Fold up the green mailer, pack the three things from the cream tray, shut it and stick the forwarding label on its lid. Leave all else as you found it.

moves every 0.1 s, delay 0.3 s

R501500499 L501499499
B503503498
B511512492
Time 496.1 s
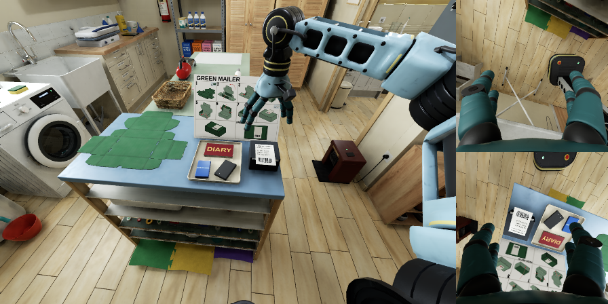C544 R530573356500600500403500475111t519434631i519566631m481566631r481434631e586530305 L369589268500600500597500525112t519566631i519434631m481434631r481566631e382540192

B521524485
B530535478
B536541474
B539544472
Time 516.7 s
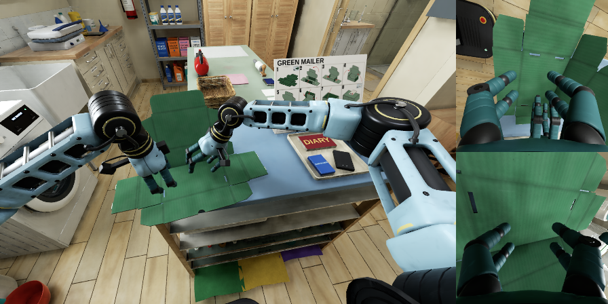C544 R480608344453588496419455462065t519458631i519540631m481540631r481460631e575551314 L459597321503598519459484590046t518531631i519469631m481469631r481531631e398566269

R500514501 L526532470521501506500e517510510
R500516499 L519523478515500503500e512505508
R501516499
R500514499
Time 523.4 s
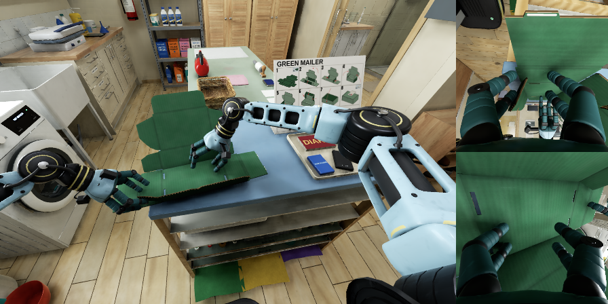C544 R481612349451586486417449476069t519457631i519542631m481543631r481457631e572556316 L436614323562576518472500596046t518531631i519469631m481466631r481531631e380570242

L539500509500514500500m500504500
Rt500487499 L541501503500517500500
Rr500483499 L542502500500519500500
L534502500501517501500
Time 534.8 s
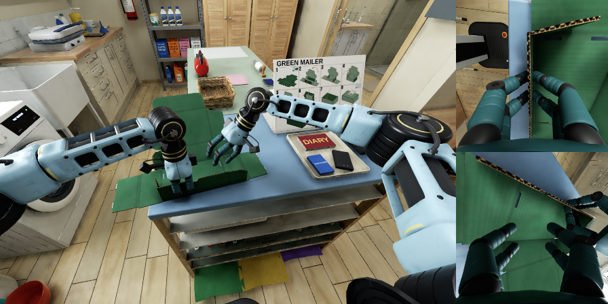C544 R494604349447583485438450440045t519469631i519531631m481531631r481470631e585556312 L469612324502600492472508596000t518505630i519493631m481493631r481505630e409558279

hold
hold
hold
hold
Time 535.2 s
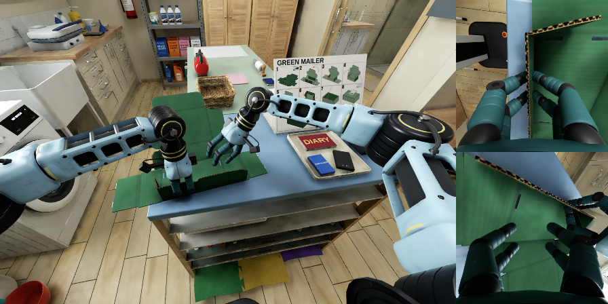C544 R494604348447583485438450440045t519469631i519531631m481531631r481470631e585556310 L469612323503600492472508596000t518505630i519493631m481493631r481506630e409557278

R518495497510486505500 L499505497
R537490496519473510500 L499508495
R550490495525465512500 L499508494
R551493497524464511500 L499508495500500500500
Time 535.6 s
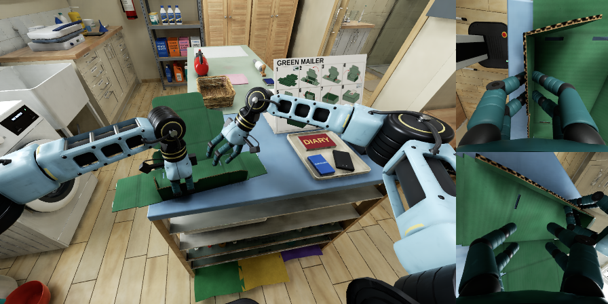C544 R495604348446583485441451436045t519469631i519531631m481531631r481470631e586556310 L470612323503600492472508596000t518505630i519493631m481493631r481505630e409557278

R548496498523464510500
R546498498523465510500
R537502491523465510500
R525509483522467509500
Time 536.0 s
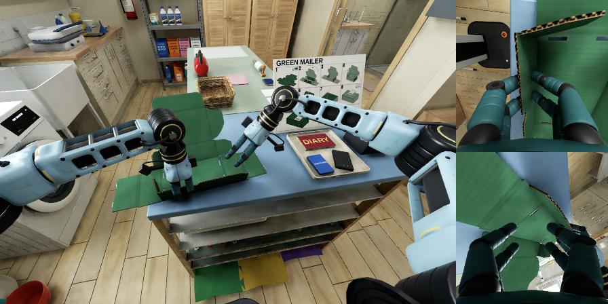C544 R510601347441580486475466410045t519469631i519531631m481531631r481469631e597558304 L469613322503600493472507596000t518504629i519492631m481493631r481505630e408558278

R507518479518473507500
R492525480512482505500
R481529484506490502500
R476529490
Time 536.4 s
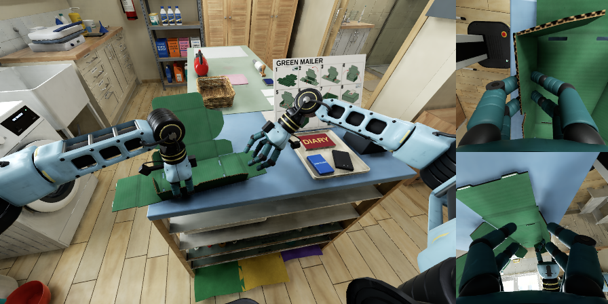C544 R522602344438577483517492402045t519469631i519531631m481531631r481469631e605560296 L469613322503600493472507596000t518504629i519492631m481492631r481505629e408558278

R479521505
R484511520500500500500 Li500537470m500537470
R488503530e478502519
R488500532e476499520
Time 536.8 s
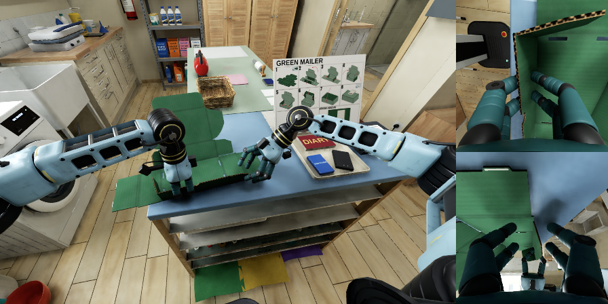C544 R516613339439577481529500404045t519469631i519531631m481531631r481469631e604564297 L469613322503600493472507596000t518504629i519492631m481492631r481505629e408558278

R481498527e475498519
R473497519m500497500e474500518
R466496508501498500500m500496500
R464497498501494500500
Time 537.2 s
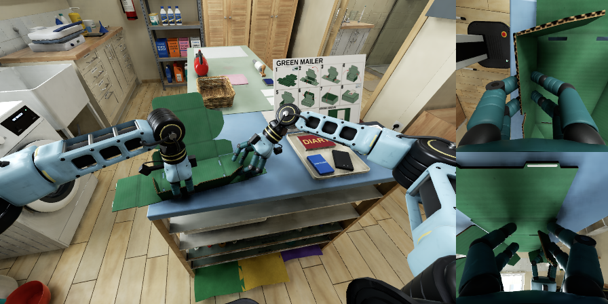C544 R513614348438576480530499404045t519469631i519531631m481534631r481469631e598564302 L469612322503600493472507596000t518504629i519492631m481492631r481505629e408558278

R465498490501490500500m500496499
R466499485500487500500m500496499
R467499482500486500500
R469500482500486500500
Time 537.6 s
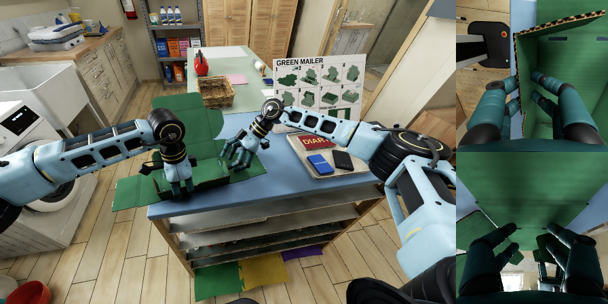C544 R502612351439576478534500406045t519469631i519531631m481532631r481469631e589565308 L469612322503600493472507596000t518504629i519492631m481492631r481504629e408558278

R478500486501490500500
R492500493500496500500m500501500
R513499504500503500500m500502501
R532498513500508500500m500503501
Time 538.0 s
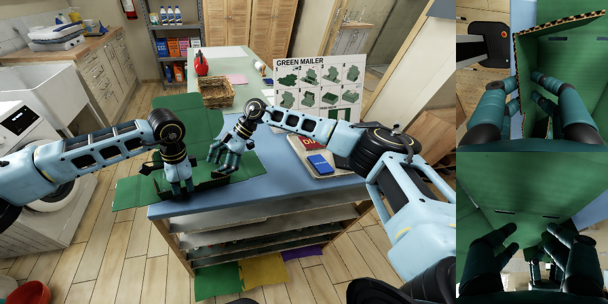C544 R490612345444576468550500414045t519469631i519531631m481528630r481469631e579566313 L469612322503600493472507596000t518504629i519492631m481492631r481504629e408558278

R543498518500510500500
R547498520500511500500m500503500
R548498520500512500500m500502500
R546498521500511499500m500501500
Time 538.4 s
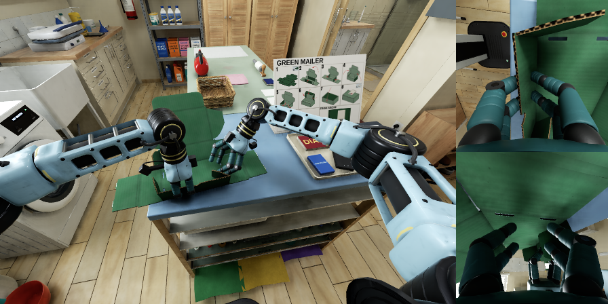C544 R499612348442576471545500411045t519469631i519531631m481530631r481469631e585565310 L469612322503600493472507596000t518504629i519492631m481492631r481504629e408558278

R537500525500509499500
R524501530500507499500
R508503537
R496504542
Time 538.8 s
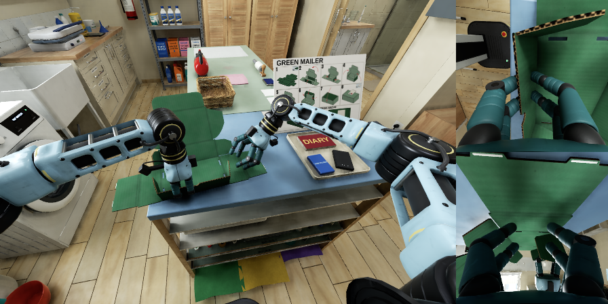C544 R513611355439576479534500406045t519469631i519531631m481531631r481469631e592565306 L469612322503600493472507596000t518504629i519492631m481492631r481504629e408558278

R489505545
R487505543
R490503529
R494501514
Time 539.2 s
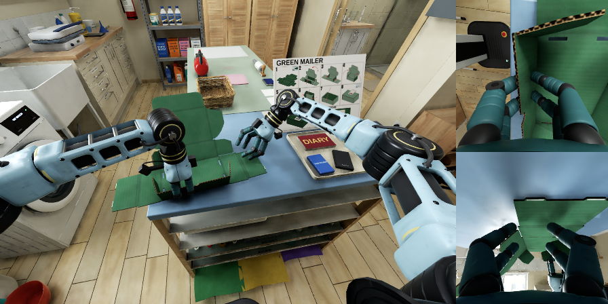C544 R516613370438576481529500404045t519469631i519531631m481531631r481469631e582565311 L469613322503600493472507596000t518504629i519492631m481492631r481504629e408558278

hold
hold
hold
hold
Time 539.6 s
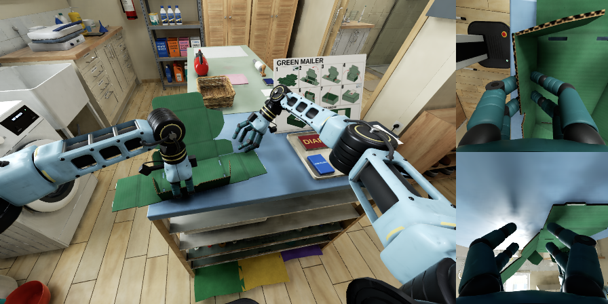C544 R515613377438576481529500404045t519469631i519531631m481531631r481469631e571565315 L469612322503600493472507596000t518504629i519492631m481492631r481504629e408558278

hold
R497499499
R496499499
hold
R497500499
hold
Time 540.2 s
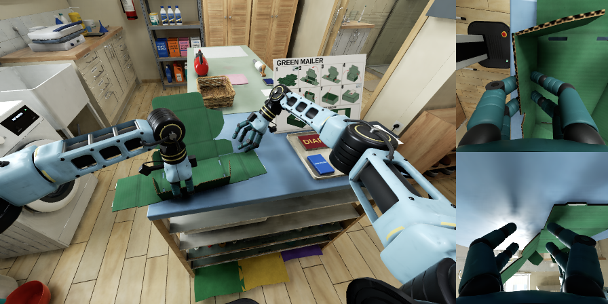C544 R514613377438577481529500404045t519469631i519531631m481531631r481469631e571565315 L469613322503600493472507596000t518504629i519492631m481492631r481504629e408558278

hold
hold
R490501498 L498508499
R480502497 L498510500498499500500
R473503496 L497510502492499497500
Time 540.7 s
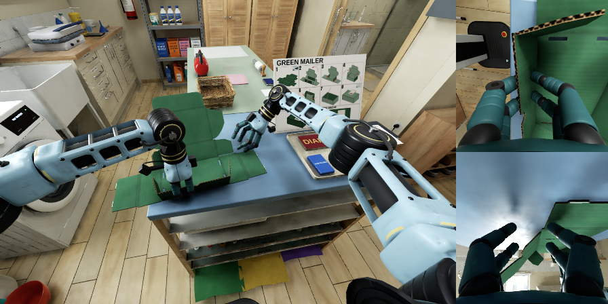C544 R514613377438577481529500404045t519469631i519531631m481531631r481469631e571565315 L469613322503600493472507596000t518504629i519492631m481492631r481504629e408558278

R473503497 L496510504485500495500
R481503499 L495509506480500494500
R490502498 L496509506479500494500
R499501489 L497509504485500495500
